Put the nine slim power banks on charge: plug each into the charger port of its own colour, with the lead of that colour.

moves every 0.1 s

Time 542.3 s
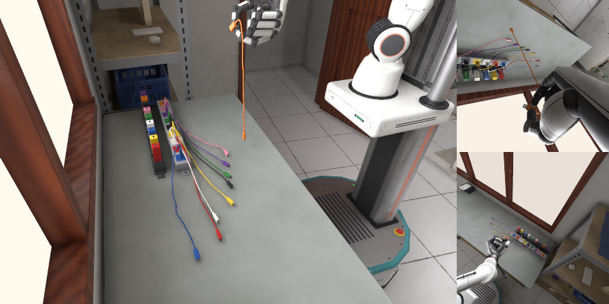C537 R505564483406510468530569435001t524549655i526580658m509564589r486561579l468560572e651494505

R500500501
R499501501500498501500
R497502501500497501500
R495503502500496502500
R495505503499495502500
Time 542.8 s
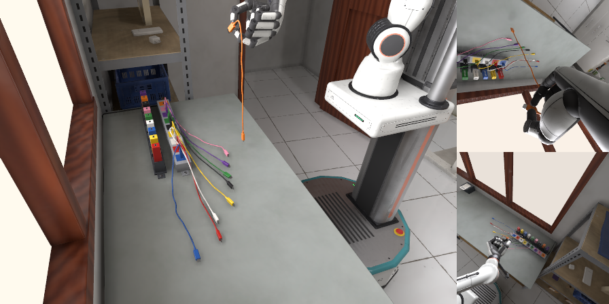C537 R504565483407509464531570436001t524549655i526580658m509564589r486561579l468560572e648493506

R494507504499494502500
R492509505500494502500
R490509506500494502500
R489510508499495502500
R488510511499495503500
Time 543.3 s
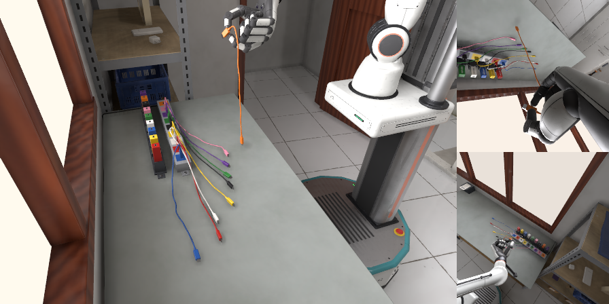C537 R499570485411505454536570439001t524549655i526580658m509564589r486561579l468560572e634492508

R487511513500496503500
R485511515500497502500
R485510516
R485509517
R485508518
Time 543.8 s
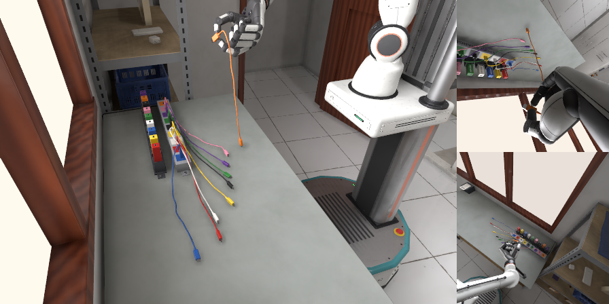C537 R491575493414502449537571440001t524549655i526580658m509564589r486561579l468560572e620493513

R484508519
R483508519
R484508518
R485508518
R485507518
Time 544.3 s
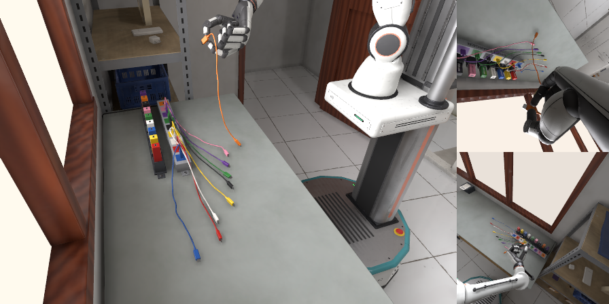C537 R482580503414502449537571440001t524549655i526580658m509564589r486561579l468560572e608496519

R486507516
R488506514
R491505511
R492504510
R493503508
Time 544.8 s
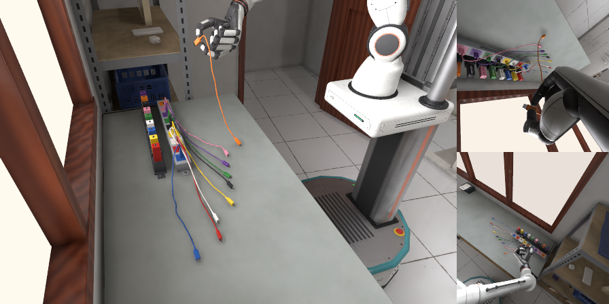C537 R476583510414502449537571440001t524549655i526580658m509564589r486561579l468560572e600499523

R495502507
R497501505
R499501503
hold
hold
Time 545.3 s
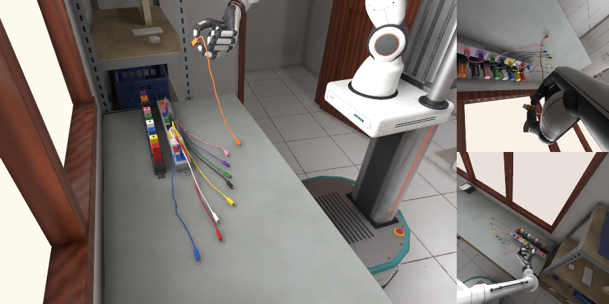C537 R474585513414502450537571440001t524549655i526580658m509564589r486561579l468560572e598501525

hold
hold
hold
R501499499
hold
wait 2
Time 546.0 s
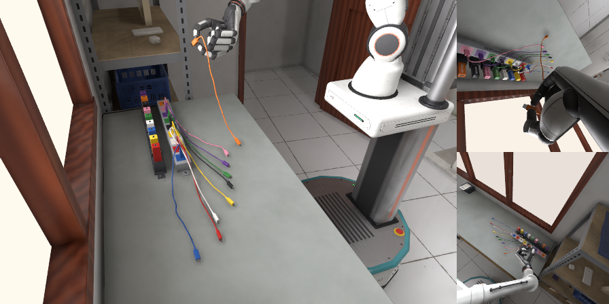C537 R474585513414502450537571440001t524549655i526580658m509564589r486561579l468560572e598500525

hold
R500501501
R498503502
R496505503500501500500
R494506504500503500500
R493508505499503500500
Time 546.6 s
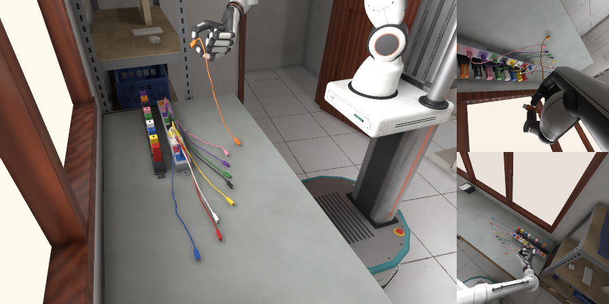C537 R472587514413502451536571439001t524549655i526580658m509564589r486561579l468560572e596501526

R492511506499504500500
R490513507499505500500
R489515507499506499500
R489517508498508498500
R489520509497510498500
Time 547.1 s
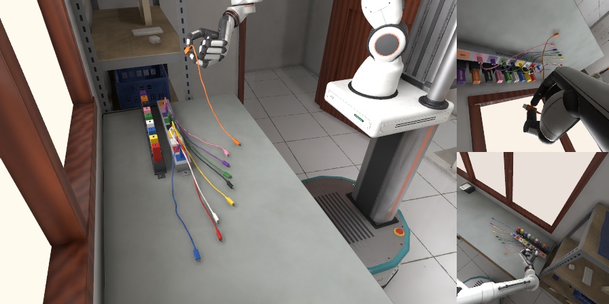C537 R466594518409502459531569435001t524549655i526580658m509564589r486561579l468560572e591505528

R489520510496511497500
R489521510495511496500
R490521510495512496500
R491522509494513495500
R491521508492513495500
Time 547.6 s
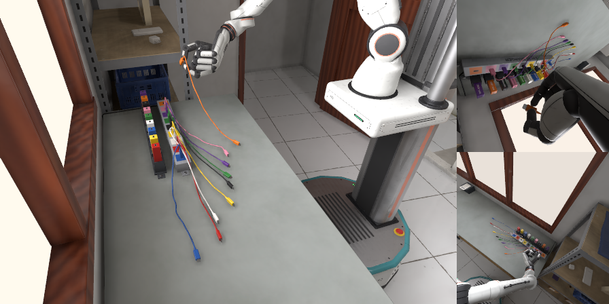C537 R459606524403505478521562424001t524549655i526580658m509564589r486561579l468560572e585509530

R492521507491513494500
R492520507490513494500
R492520507489513494500
R492519507488512494500
R491519507487510494500
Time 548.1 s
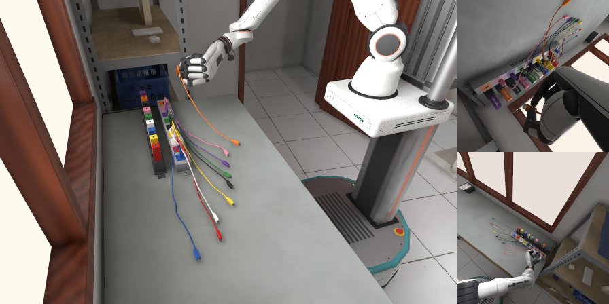C537 R453619530401516502505542409001t524549655i526580658m509564589r486561579l468560572e578514531

R490519508487507494500
R490518508488504495500
R490518508488502495500
R488518508489499496500
R487518507489497496500
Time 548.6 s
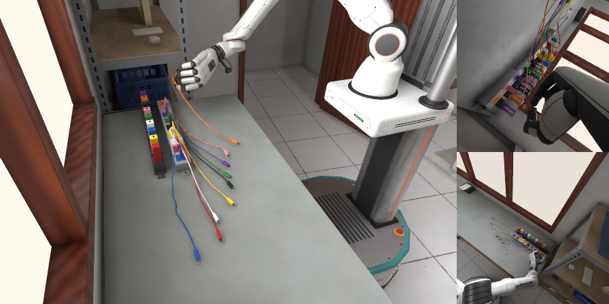C537 R447631535404527503502520402001t524549655i526580658m509564589r486561579l468560572e570525536

R487517506490496496500
R488516505491495497500
R489515505493494498500
R490513504494494499500
R491510503496494500500
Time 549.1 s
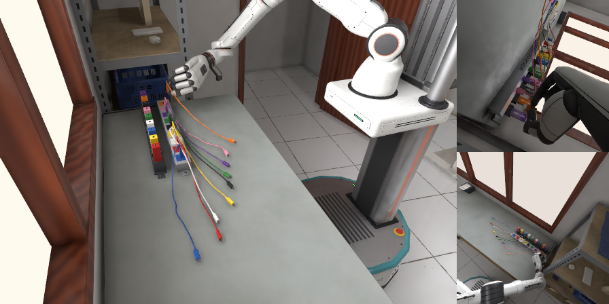C537 R439640537406532489513503401001t524549655i526580658m509564589r486561579l468560572e561542544

R492508502497495500500
R494507501498496500500
R496505499499497500500
R498502499
R499501499
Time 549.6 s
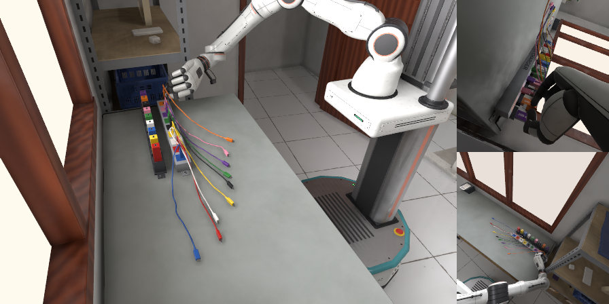C537 R436644537407532481520500402001t524549655i526580658m509564589r486561579l468560572e558551546

hold
R500499499
hold
hold
R500501499501499501500
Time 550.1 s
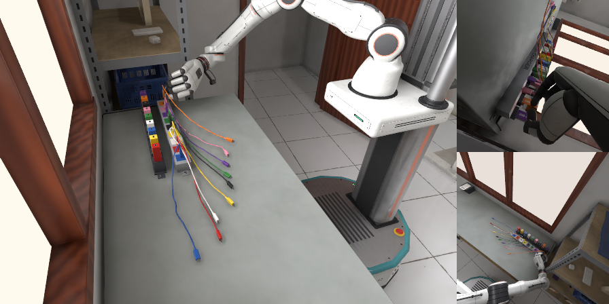C537 R436645537407532482519500402001t524549655i526580658m509564589r486561579l468560572e558552546

R499504499501498501500
R498507499501497502500
R498507499502497502500
R499506499
R500504499501499501500
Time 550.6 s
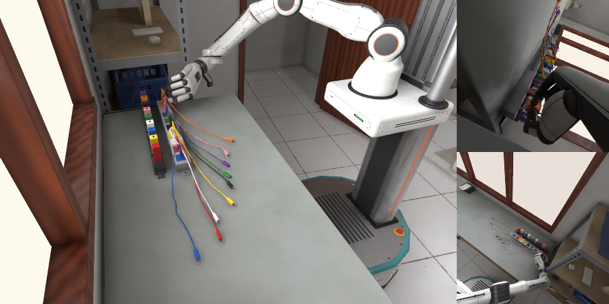C537 R434648536407531478524503403001t524549655i526580658m509564589r486561579l468560572e556557547

R501503500
R501502500
R501502499
R501501499
R501501500
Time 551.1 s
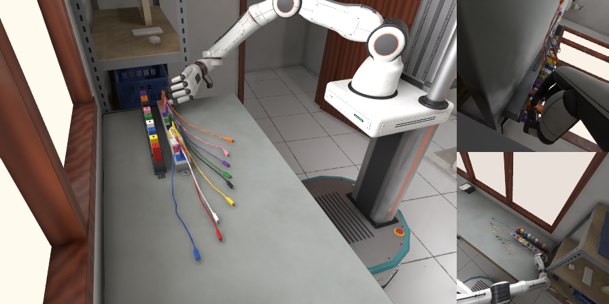C537 R434650537407530478524503403001t524549655i526580658m509564589r486561579l468560572e556559547

R501502500
hold
hold
hold
Rt502521489i504480487m500500501r500500501l501500501
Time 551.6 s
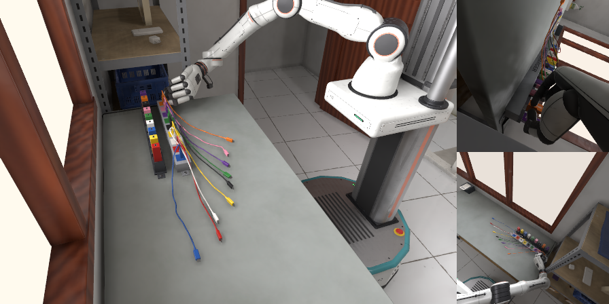C537 R434650537407530478524503403001t524549655i526580658m509564589r486561579l469560572e556559547

Rt503526486i505476484
R501501500t503527485i505474483
R501501500t505527485r499500499
hold
R500501501
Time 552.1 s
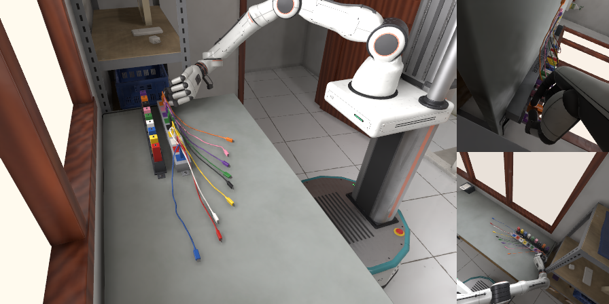C537 R434651536407530478524503403001t521550655i526580658m509564589r485561580l469560573e556559547

R500502501
R500503501500500499500
hold
hold
hold
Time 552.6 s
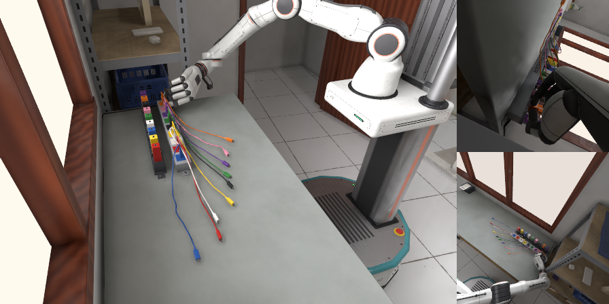C537 R434652536408531478525503403001t521550655i526580658m509564589r485561580l469560573e555560547

hold
hold
Rt508527485m500500499r500501499l500500499
hold
R501500501499501500500
R501501501497502500500
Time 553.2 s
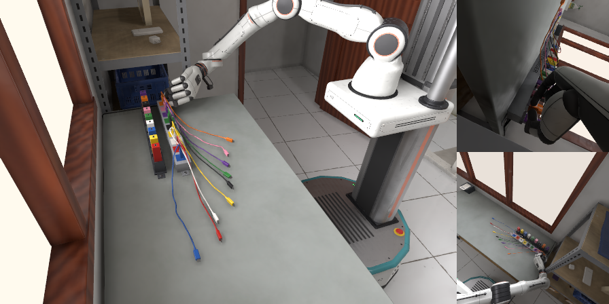C537 R434652536407531478524502403001t523550656i526580658m509564589r485561579l468560572e556560547

R501501501497502500500
R501501502497501500500
hold
hold
Rt506524487i505477486
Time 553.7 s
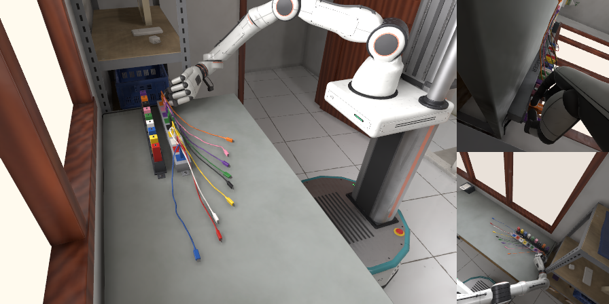C537 R434652537407530478523498403001t523550656i526580658m509564589r485561579l468560572e555561547

R501500500t502510495i502490495
R501500500t500499500i501500500
Ri500501500
Rt500498500i499502500
R501498500499500500500t500497500i499503500
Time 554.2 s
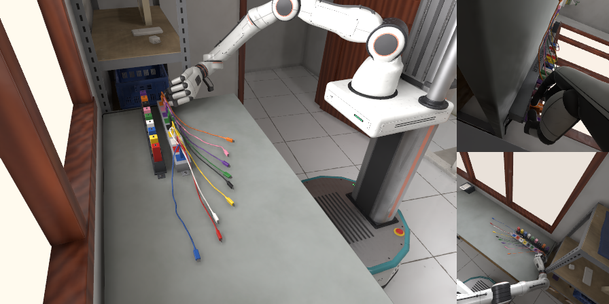C537 R434652537407530478522498403003t523549656i525582658m509564589r485561579l468560572e555561548

Rt500496499i499506499m500499505r500499502l500499502
Rt501499499i500504499m500497510r500497509l501497507
R501499499m500497511r500498506l501498505
R503499499m499500509r501496506l502498507
R511496501501501500500t501500500m499501506r500497505l501499506
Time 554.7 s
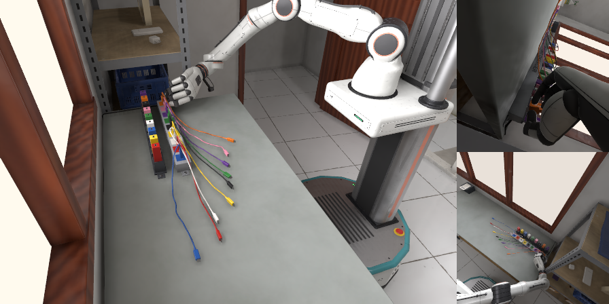C537 R435652537407530478522498403006t524547655i525587657m509561602r486557588l469556580e556561548

R520492504501503499500t501498500i500502499m500500503l501499506
R527482506500507497500m500501503r500500503l500500503
R528475505499510495500m500501502r500501502l501500501
R521473502498513493500r500501502
R512476499498515490500r500501502
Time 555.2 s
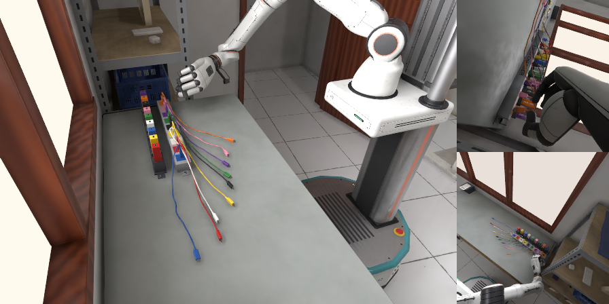C537 R447642540408538494504495400009t525545655i525589656m509562605r486556593l470556584e563540546

R502480496499514489500
R494484495499513488500
R490487494498513487500
R490486493497513487500
R490487494497513487500
